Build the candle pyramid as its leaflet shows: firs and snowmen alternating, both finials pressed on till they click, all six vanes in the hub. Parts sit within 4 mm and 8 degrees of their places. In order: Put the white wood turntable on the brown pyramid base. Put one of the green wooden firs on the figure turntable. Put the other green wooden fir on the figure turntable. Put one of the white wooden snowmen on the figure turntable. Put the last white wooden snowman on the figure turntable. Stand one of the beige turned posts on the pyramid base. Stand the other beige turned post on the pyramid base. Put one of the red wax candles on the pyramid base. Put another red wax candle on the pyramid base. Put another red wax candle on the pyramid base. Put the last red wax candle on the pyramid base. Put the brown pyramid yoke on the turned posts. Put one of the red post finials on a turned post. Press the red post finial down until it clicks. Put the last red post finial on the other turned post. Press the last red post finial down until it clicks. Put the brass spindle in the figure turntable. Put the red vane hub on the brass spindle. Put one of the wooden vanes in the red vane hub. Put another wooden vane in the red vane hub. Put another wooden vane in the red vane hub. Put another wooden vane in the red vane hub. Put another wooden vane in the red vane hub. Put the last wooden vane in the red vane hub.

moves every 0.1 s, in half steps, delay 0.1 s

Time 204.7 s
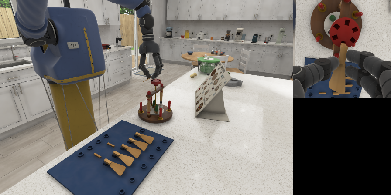C525 R505568466509599490589488456010t500483676i515516678m485516678e412454414

hold
hold
R502500503501500502500
R504502502501500504500
R503506501501500504500e510496510
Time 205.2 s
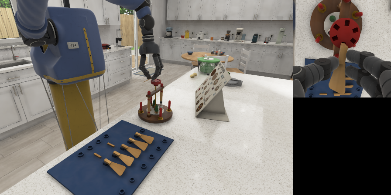C525 R506569466508599491589488456010t500483676i515516678m485516678e413454414

R502508503501500504500e506486513
R501506504e504484512
R499504503e500486510
Re498492504
hold
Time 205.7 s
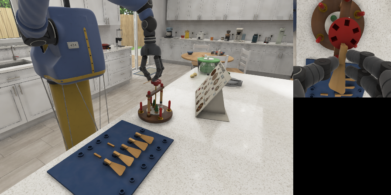C525 R506571465506599491589491455010t500483676i515516678m485516678e414450417

hold
hold
R501502504
R501506504499502498500t500503499i500497499m500497499
R498508504t500501500i500499500m500499500
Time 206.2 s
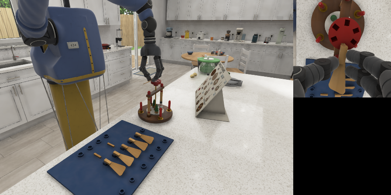C525 R506572465506599491589491455010t500483676i515516678m485516678e414451417

R498506504501500497500t500499500i500501500m500501500
R498504504t500498500i500502500m500502500
Rt500497500i500503500m500503500
R499498503
Ri500502500
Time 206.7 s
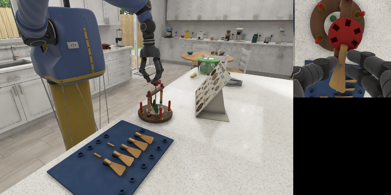C525 R506573465508599491589489455016t500480677i515518678m485518678e414451416

hold
Rt500499500
hold
R499496503
R499488503
R499476503
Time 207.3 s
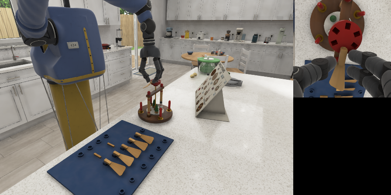C525 R506572465508599492589489455018t500479677i515519678m485519678e413451416

R500458500500496500500
R497448495500492500500t500497500i500503500m500503500e481472504
R493450483500480500500
R491464470501470502500
R489482459503464501500
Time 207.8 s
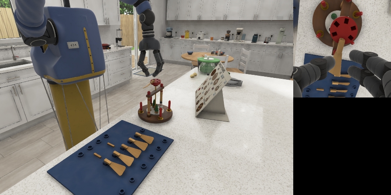C525 R505562461508599493594490467024t500476677i515522678m485522678e407445415

R489496456503464501500
R489506459501462502500e469506476
R490510461501462502500e474506479
R488512462502462503500e475508478
R488514462502462503500e477510477
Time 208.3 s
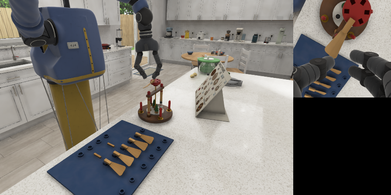C525 R502564450509600499600491500024t500476677i515522678m485522678e398446409

R489516459501462502500e478512479
R489518459501464502500e481512479
R489520459501464502500e483512483
R489522459501462502500e488512486
R489526459501462502500e491514487
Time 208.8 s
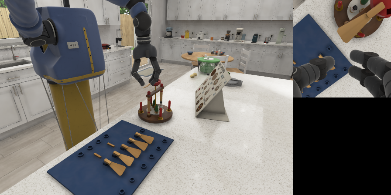C525 R499569439507600503594493534024t500476677i515522678m485522678e393448405

R489526459501462502500e495512489
R490532461501464502500
R490536461499464503500
R489542459499462503500
R490546461499462503500
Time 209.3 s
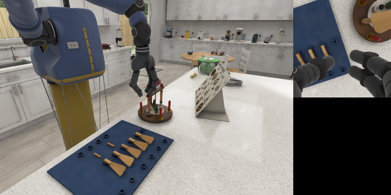C525 R496579427503600506577494563024t500476677i515522678m485522678e392451402

R490556461499462503500
R490566461499464503500e519544485
R491576462499466503500e518562477
R490584468499470503500e516580470
R493588476498476501500e514588468
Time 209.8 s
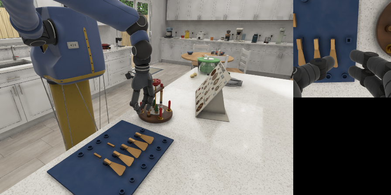C525 R494597417498600508554495584024t500476677i515522678m485522678e396463397

R495588482498482501500
R495584489498490501500
R498576497497494499500
R498556501
R499534503
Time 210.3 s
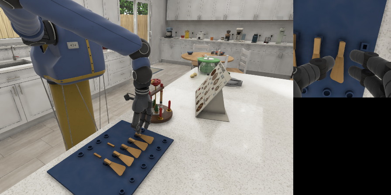C525 R493618414496600507545496589024t500476677i515522678m485522678e400478394

R499512503
R499502503
hold
hold
R499506503
R499512503t500501500m500499500e504524495
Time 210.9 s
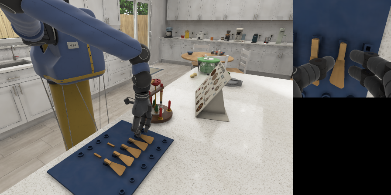C525 R493620414497600506545496589024t500476677i515522678m485522678e400480393

R498516504t500504499i500497499m500497499
R499514503t500503500i500497500m500497500
R499508503t500503499i500497499m500497499
R499502503t500501500i500499500m500499500
hold
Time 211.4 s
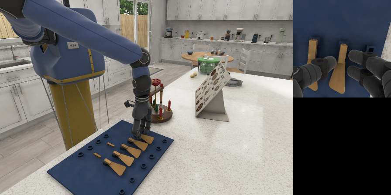C525 R493624413497600506545496589019t500479676i515520678m485520678e401483393

hold
R498500504t500504500i500496500m500496500
R498502504
Rt500504500m500495500
Rt500499500i500496500m500499500
R499498503t500501500i500500501
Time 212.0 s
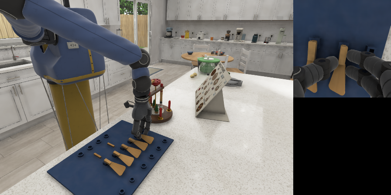C525 R492625414497600506545496589012t500482677i515517678m485516678e401484392

Rt500504498i500498499m500497498
Rt500506498
Ri500497498m500496499
Ri500497499
hold
R498494504498498497500
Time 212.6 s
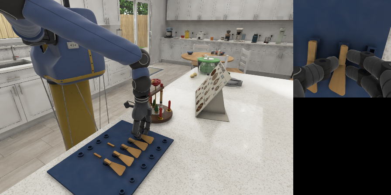C525 R492625414497600506545496589011t500483676i515516678m485516678e401484392

R498492504497498495500
R498486504497500495500
R498480504
R499476503
R501478502
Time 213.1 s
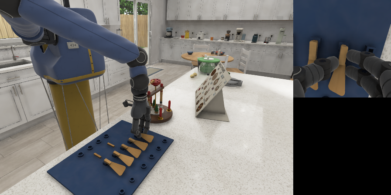C525 R492622414500600505545496589011t500483676i515516678m485516678e398482391

R501484504
R501492504
hold
hold
R499486503
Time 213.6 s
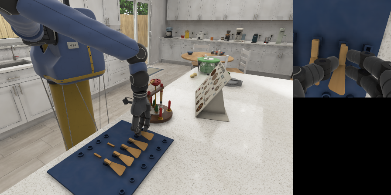C525 R492620414500600505545496589011t500483676i515516678m485516678e398481392

R501468504
R500440507500498500500
R501418512500494500500e488450511
R504398517499490498500e490438517
R508390526500486500500e493436522
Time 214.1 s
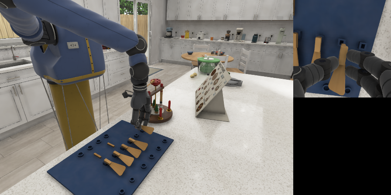C525 R492607415500600505542496591011t500483676i515516678m485516678e394470393

R513390537500480500500e499438527
R517394546500472500500e506438533
R519404555499466498500e509440535
R520414561501462497500e513444537
R523426565502462499500e518454536
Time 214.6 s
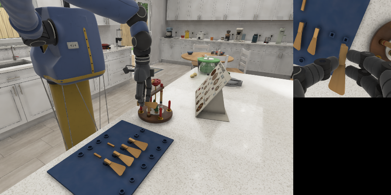C525 R496581425501600504520496598011t500483676i515516678m485516678e394453402

R523438565502462499500
R523450565501460497500
R522456563501460497500
R522462563502460499500
R523466565502460499500e527476535
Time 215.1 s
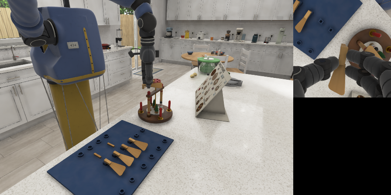C525 R502567441501600505484495599011t500483676i515516678m485516678e399444411

R523470565502462499500e527476535
R523474565502462496500e526480533
R522478563503460498500
R522480563503460498500
R523482565503462498500
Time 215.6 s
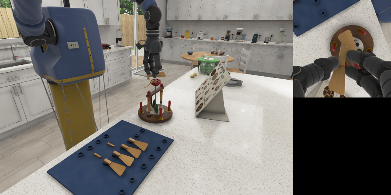C525 R508560457501600508450494587011t500483676i515516678m485516678e406438421

R523486565503462498500
R523488565502460499500
R523490565502460499500
R523496565503460498500e535492539
R522506563503462498500
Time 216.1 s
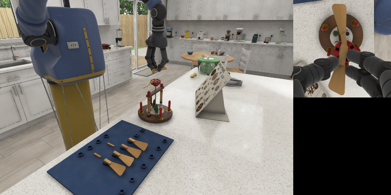C525 R514558473499599510423493564011t500483676i515516678m485516678e414434431

R518528554503468498500
R515548543502474499500
R510548525502484499500
R505534511
R499516506
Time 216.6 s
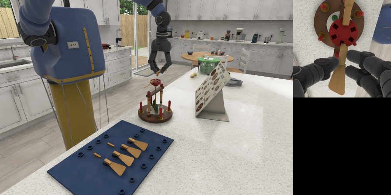C525 R518567483497599512411492544011t500483676i515516678m485516678e422439435

R498504504
hold
hold
R499502503
R498508501
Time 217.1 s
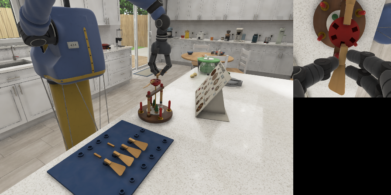C525 R518568483497599512411492544011t500483676i515516678m485516678e422439434

R497508499
R498506501
R499502503498498501500
R501500504
R501498504500500500500
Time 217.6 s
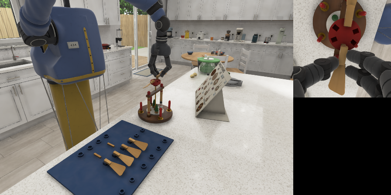C525 R517570483497599511410492543011t500483676i515516678m485516678e423440435

hold
hold
Rt500503499i500496498
hold
R501504504
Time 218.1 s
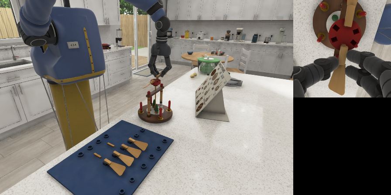C525 R517570483497599512410492544011t500483676i515516677m485516678e423440434

R501510504
R501510504498504501500
R502504503498510501500
R507500503498516504500
R510500500498524504500e514510510
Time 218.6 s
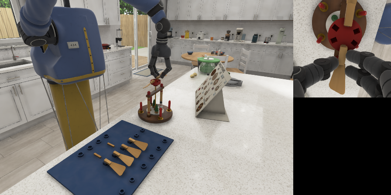C525 R518572483497599511413492548011t500483676i515515677m485516678e424442434

R513500501496530505500e517512510
R513500498495534503500e517516507
R514500495495536503500
R511500495495538503500
R510498493497538502500
